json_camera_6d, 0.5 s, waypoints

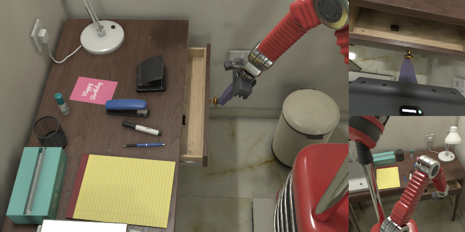R 173 -55 1480, -38 49 78, 6 -83 55, 0. Camera 1245, -5 -55 -83
{"arm": {"position": [0.173, -0.055, 1.480], "rotation": [-0.923, -0.253, -0.290, 0.057, -0.835, 0.548], "gripper": 0.000}}

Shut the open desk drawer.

{"arm": {"position": [0.073, -0.058, 1.487], "rotation": [-0.906, -0.272, -0.324, 0.053, -0.833, 0.551], "gripper": 0.000}}
